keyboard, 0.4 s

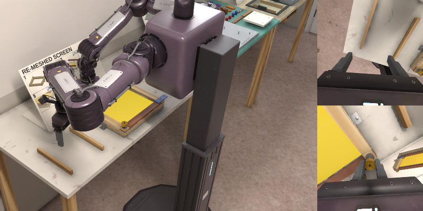R -249 1053 1374, 0 100 0, -92 0 -40, 25. L -277 965 1048, 0 100 0, 36 0 93, 90. Base. Camera 1131, 4 61 79, 100 -7 0

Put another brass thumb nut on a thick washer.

R> d3 f6 s5 x25
